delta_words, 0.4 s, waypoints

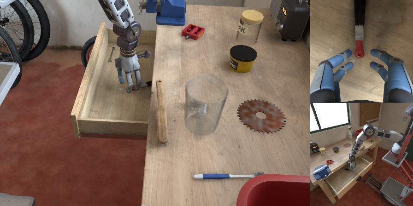R -79 850 1027, 1 100 1, 46 0 -89, 44, tips 18 -30 147, 18 30 147, -18 30 147, -18 -30 147. Camera 890, 2 68 73, 100 -3 0

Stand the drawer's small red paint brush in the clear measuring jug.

R left 4 down 13 away 6 cw 3 open 1t500501500i500499500m500499500r500501500
